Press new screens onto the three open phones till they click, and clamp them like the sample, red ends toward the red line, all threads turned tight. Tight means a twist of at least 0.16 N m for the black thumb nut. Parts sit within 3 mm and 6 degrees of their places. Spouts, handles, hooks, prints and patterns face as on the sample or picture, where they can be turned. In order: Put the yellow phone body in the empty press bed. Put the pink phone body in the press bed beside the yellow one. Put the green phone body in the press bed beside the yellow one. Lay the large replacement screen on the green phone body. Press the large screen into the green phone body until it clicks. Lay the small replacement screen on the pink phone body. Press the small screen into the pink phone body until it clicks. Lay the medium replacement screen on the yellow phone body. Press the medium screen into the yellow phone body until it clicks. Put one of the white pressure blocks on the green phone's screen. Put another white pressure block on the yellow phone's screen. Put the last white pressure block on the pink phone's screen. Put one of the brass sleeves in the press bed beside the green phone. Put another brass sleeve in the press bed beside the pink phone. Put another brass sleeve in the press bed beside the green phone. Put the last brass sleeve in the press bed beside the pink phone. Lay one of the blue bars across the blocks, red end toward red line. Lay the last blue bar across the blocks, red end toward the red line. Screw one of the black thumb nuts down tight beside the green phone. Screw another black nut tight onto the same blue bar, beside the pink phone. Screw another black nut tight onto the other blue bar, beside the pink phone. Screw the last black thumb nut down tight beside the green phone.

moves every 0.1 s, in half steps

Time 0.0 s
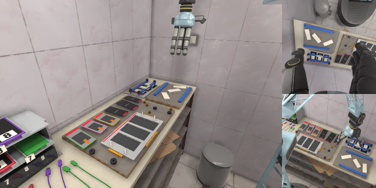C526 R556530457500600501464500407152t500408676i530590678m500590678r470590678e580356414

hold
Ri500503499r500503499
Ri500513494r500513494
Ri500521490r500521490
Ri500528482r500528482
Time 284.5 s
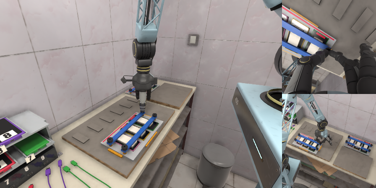C526 R504593407499600500503500600000t500487676i530603673m500509678r470598675e525421358

R504500498501612498500
R502502497501610498500e456520448
R502502497501606498500
R502502497500604500500
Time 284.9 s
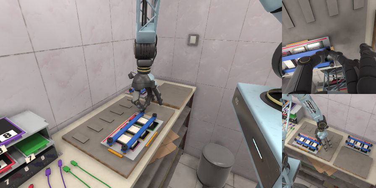C526 R504593406500600500580500560000t500487676i530603673m500509678r470598675e518424348

R501500496500602500500
R501500496501600498500
R499500497499598497500i500501499m500486494r500501499
R499500497498598499500t500505497i500507495m500491496r500508495e461532451
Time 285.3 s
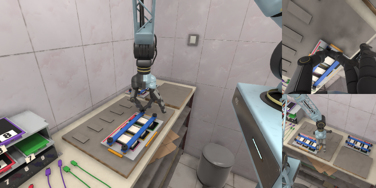C526 R504593405500600500600500492000t500487676i530603673m500509678r470598675e511429339

R499500497500596500500t500499499i500511493m500500499r500519488
R499500497501566498500t500495500i500519486m500506500r500518488
R498500499501528498500i500517487m500508500r500516489
R500500500500506500500t500495501m500507501r500511491
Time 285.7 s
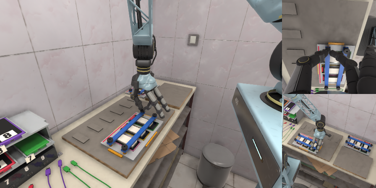C526 R504593405500600500585500447005t500484675i530619662m500513677r470617664e505433332

Rt500498501i500505496m500503501r500508493
R500500500500496500500t500499500i500503497
R501500503500468500500i500501499
R502500504500432500500
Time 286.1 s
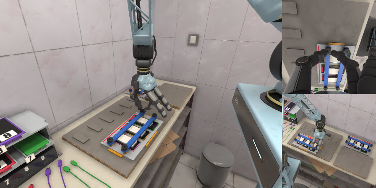C526 R504593405500600500589500454011t500482676i530624657m500516678r470624657e506432334

R501500506500410500500
R499500504499402502500
R501500503500400500500
R501498503500398500500
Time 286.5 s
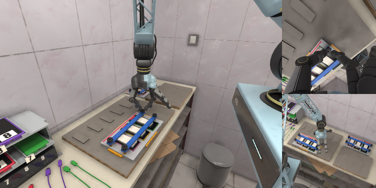C526 R504593406500600500598500520010t500482676i530625657m500516678r470625657e513427343

R499498502498398499500
R498498503497396501500
R498500503499392502500
R499498502499390502500
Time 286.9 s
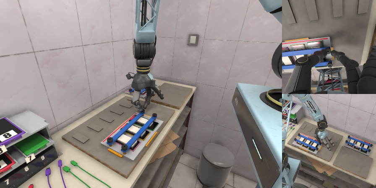C526 R504593407500600500558500582010t500482676i530625657m500516678r470625657e520423352

R497498501500388500500
R496498499500388500500e531488536
R497500501499386502500
R498500499497386501500
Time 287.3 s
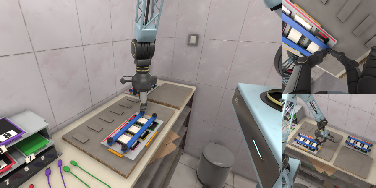C526 R503592406500600500480500598010t500482676i530625657m500516678r470625657e527420360

R498498499499386502500
R498498496500386500500
R498500496500388500500
R497500498500388500500
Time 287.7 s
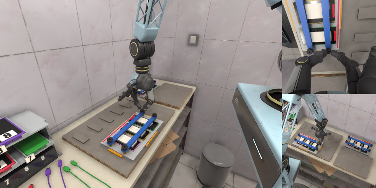C526 R503592406500600500415500552010t500482676i530625657m500516678r470625657e534419368

R499500497497386501500
R501500496497386501500
R502502497499388502500
R502500497499388502500
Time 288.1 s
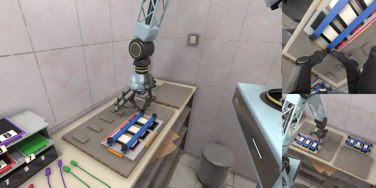C526 R502592405500600500404500474010t500482676i530625657m500516678r470625657e541418376

R502500497500386500500e529502532
R501500498500386500500
R502502497500386500500
R504500498497388501500
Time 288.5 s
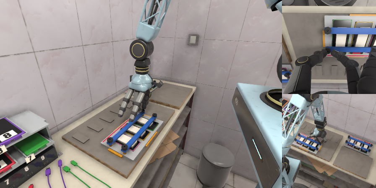C526 R503592405500600501454501411010t500482676i530625657m500516678r470625657e547419383

R503502499497388501500
R502502501499386502500
R504500501499386502500e534510538
R504500501500386500500
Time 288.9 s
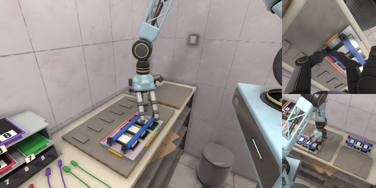C526 R504593405500600500533500406010t500482676i530625657m500516678r470625657e555421392

R503502502500388500500t500501500m500498500
R501502503499388502500t500504500m500495500
R502500504499392502500t500504500m500494499
R501500503500424500500t500504500m500494499
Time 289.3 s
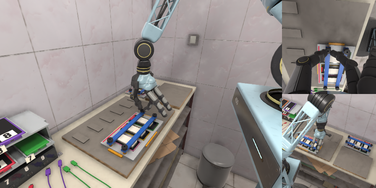C526 R504593405500600500591500459005t500484676i530625657m500512678r470625657e563424401

R500500500500470500500t500505500m500494500
R499502497500528500500
R499502497500576500500t500504500m500500499
R498502496500604500500t500502499i500499501m500496498r500499501
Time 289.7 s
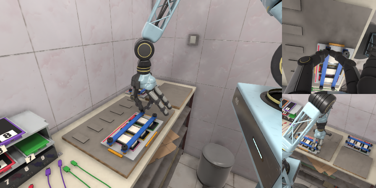C526 R504593405500600500587500451000t500487676i530625657m500509679r470625657e562424400

R498502496500614500500t500505497i500496503m500491495r500495504
R499502497500616500500t500508496i500493506m500485494r500493506
R498502499501618498500t500509496i500493506m500485493r500492506
R497502501499616497500i500492506r500492506
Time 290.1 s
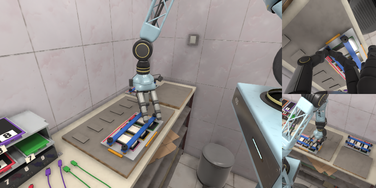C526 R503593405500600500524500403000t500487676i530619662m500509678r470619662e554420391

R497502501501616498500i500492506r500492506
R499502502500616500500i500492506r500492505
R500502500500616500500i500492505r500492505
R500502500500616500500i500492505r500492505
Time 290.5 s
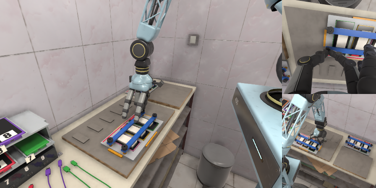C526 R502593405499600500446500416000t500487676i530610668m500509678r470609668e547419383

R500502500501616498500i500492505r500492505
R502502501499616497500i500492504r500492504
R502502501498616499500i500493504r500492504
R502502501500616500500r500493504
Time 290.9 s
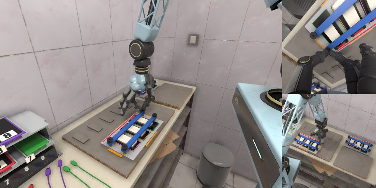C526 R502593406500600500402500483000t500487676i530600674m500509678r470600673e540419376

R503502499501614498500i500496502r500495503
R503502499501614498500e460504455
R503502499500616500500
R503502499500616500500
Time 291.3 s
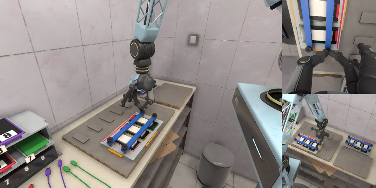C526 R503593407500600500420500560000t500487676i530597676m500509678r470595676e534419368

R503502499501616498500i500498500
R501502498501616498500
R502502497500616500500
R502502497500616500500
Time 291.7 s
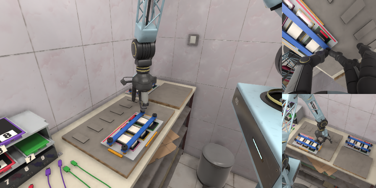C526 R503593407500600500479500598000t500487676i530595676m500509678r470595676e527420360

R501502498500616500500
R501502498501614498500
R501502498500612500500
R499502497500608500500e458522449
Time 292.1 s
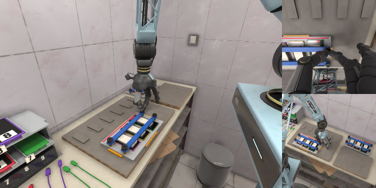C526 R504593406500600500564500577000t500487676i530595676m500509678r470595676e520423351

R499502497501606498500
R500502497501604498500
R498502499501602498500
R498502499500602500500
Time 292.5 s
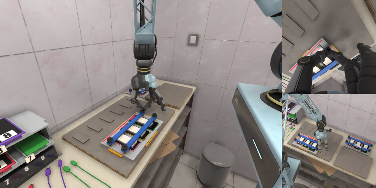C526 R505593406500600500599500513000t500487676i530595676m500509678r470595676e512428341

R498502499500600500500t500506497i500508497m500490495r500507496
R498502499501596498500t500500499i500516491m500499498r500519489
R500502500501572498500t500495500i500522487m500506500r500522487
R499502502503536499500t500495500i500520487m500507500r500518489
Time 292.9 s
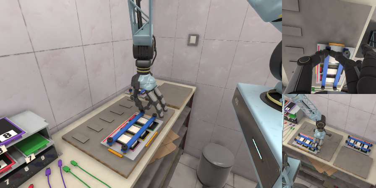C526 R504593405500600500589500455000t500487675i530605671m500509677r470606670e506433334

Rt500494501i500514490m500507501r500514490
R500500500500500500500t500495501i500509492m500503501r500509493
Rt500496501
R500500500
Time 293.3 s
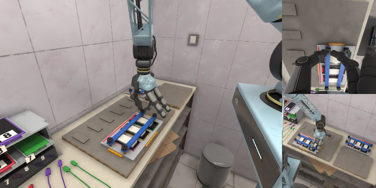C526 R504593405500600500585500447011t500482676i530620661m500516678r470623658e505433333

R499500502500476500500t500497501i500505496
R499500502500438500500t500500501
R501500503500410500500t500501500
R501500503499400502500i500504496e530476541
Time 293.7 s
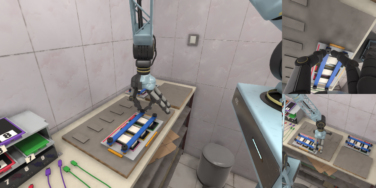C526 R504593406500600500598500482012t500480677i530622659m500516678r470625657e509430338

R501500503499400502500t500502499
R501498503498400499500t500502499
R501498503500398500500i500504496
R499500502500394500500i500503497
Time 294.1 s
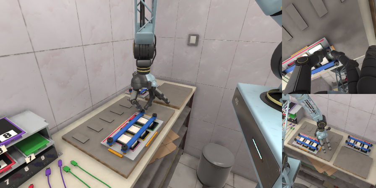C526 R504593406500600500586500552011t500482676i530621660m500516678r470625657e515426346

R499500502500392500500
R496498502500390500500
R497498501497390501500
R499498502497388501500i500503497
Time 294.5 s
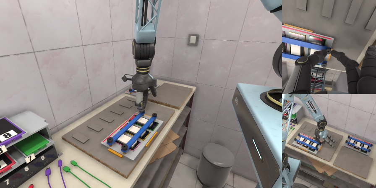C526 R504593406500600501533499594010t500482676i530621661m500516678r470625657e523422355

R497500501499386502500
R497500498499386502500
R497500498500388500500i500503497
R498498499500388500500
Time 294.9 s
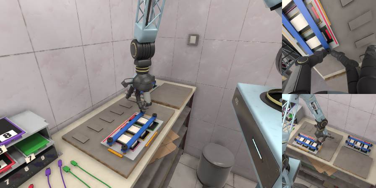C526 R503593406500600500445500584010t500482676i530619662m500516678r470625657e530420364

R498498496499386502500i500503497
R499498497497386501500i500503497
R499500497498388499500i500506494
R499500497500388500500
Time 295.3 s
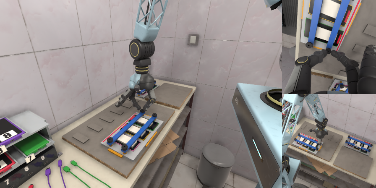C526 R503593406500600500401500517010t500482676i530617663m500516678r470625657e537419371

R501500496499388502500
R502500497499388502500
R502502497499386502500
R502502497500386500500e529502535
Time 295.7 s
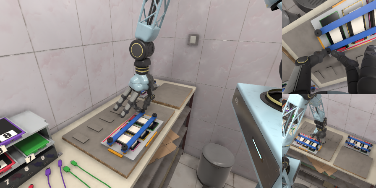C526 R503593405500600500420500440010t500482676i530619662m500516678r470625657e544419379

R504500498500388500500
R503500499498388499500
R503500499497386501500
R503502502499386502500
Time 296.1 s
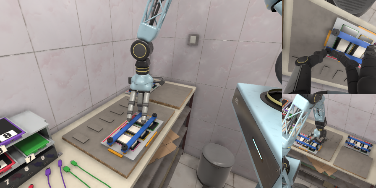C526 R503593405500600500489500401010t500482676i530619662m500516678r470625657e551420388

R504502501499388502500e534510538
R503500499500388500500
R502500501500386500500m500499500
R502500501499388502500t500503501m500495500
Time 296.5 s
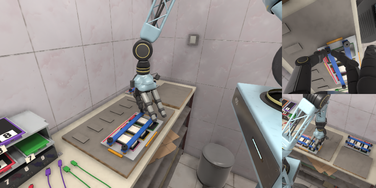C526 R504593405500600500565500424010t500482675i530619662m500516678r470625657e558422396

R502502504499392502500t500504501m500494500
R501502503499420502500t500504500m500494499
Rt500506500m500494500
R499502497500522500500t500506500
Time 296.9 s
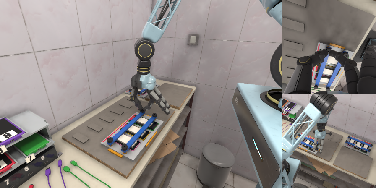C526 R504593406500600500595500470003t500485676i530619662m500511678r470625657e565425403

R501502496501572498500t500506500
R498504496500602500500t500504498i500505495m500493497r500499501
R498504496500614500500t500507496i500502498m500488494r500495505
R498504496498618499500t500510495i500498502m500483492r500493506
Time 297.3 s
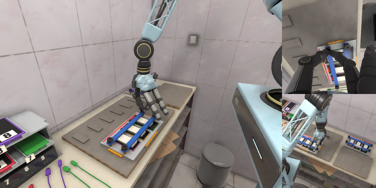C526 R504593405499600500562501422000t500488676i530618662m500509679r470624658e558422396

R497504498499618497500i500495504r500492507
R496504499501618498500i500494504r500490508
R497504501500618500500i500494504r500493505
R497504501500618500500i500494504r500494504
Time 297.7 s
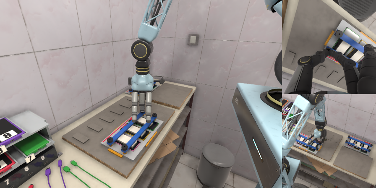C526 R503593405500600500485500401000t500487676i530611668m500509679r470613667e550420387

R497504501500618500500i500492505r500496503
R497504501501618498500i500492505r500496503
R499504502501618498500r500495503
R501504503501618498500i500496502r500499501
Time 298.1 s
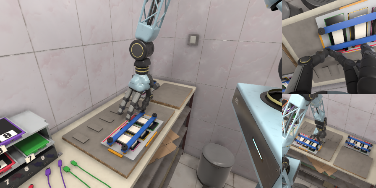C526 R502593405500600500418500443000t500487676i530604673m500509679r470607671e543419379

R501504503500618500500
R501504503500618500500i500497501r500499500e461502458
R502504501501618498500i500497501r500499500
R502504501501616498500i500496502r500499501
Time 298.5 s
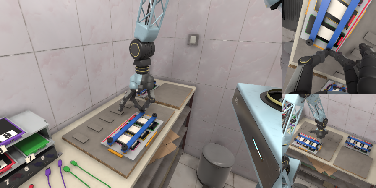C526 R502593406500600499401500511000t500487676i530600674m500509679r470606671e536419371

R503504502501616498500i500496502r500496502
R504504501501618498500
R504504501501618498500i500497501r500498501
R504504501501618498500r500498501
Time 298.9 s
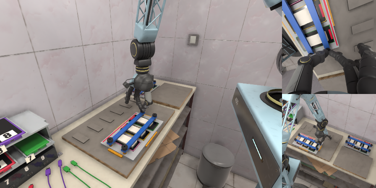C526 R503593407500600500448500586000t500487676i530596676m500509679r470602674e530420364

R503504499501618498500r500497501
R504504498501618498500
R504504498501618498500
R502504497501616498500r500496501
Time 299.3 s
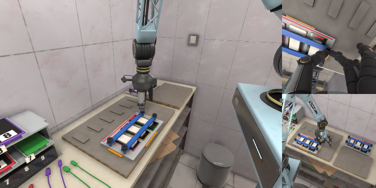C526 R504593407500600500527500596000t500487676i530595676m500509679r470599675e523422355

R502504497501614498500
R502504497500612500500
R502504497500610500500
R501504496501606498500
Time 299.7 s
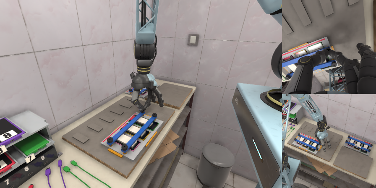C526 R504593406500600500582501557000t500487676i530595676m500509679r470595676e516425347

R499504497501604498500e455530449
R499504497501602498500r500500501
R499504497500602500500t500507496i500507497m500489494r500506497
R498504496500600500500t500501498i500519490m500498497r500519490
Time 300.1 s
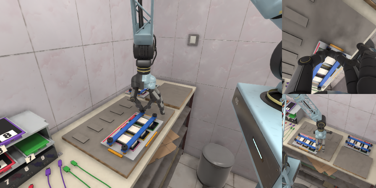C526 R504593406500600500598500480000t500487676i530595676m500509679r470596676e508431338

R498504499501578498500t500496499i500520488m500506499r500520488
R498502499501542498500t500495500i500517489m500507500r500516490
Rt500494501i500512490m500508501r500514489
Ri500511491m500504501r500511491
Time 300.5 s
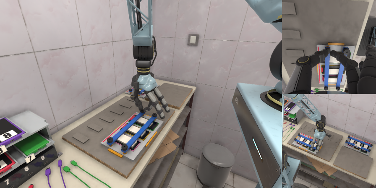C526 R505593405500600500585500448005t500485675i530615665m500514678r470615665e505434333

Rt500495501
R495500504502482501500t500494502
R495500507502444501500r500501499
R495498507501416503500t500494502e524478532
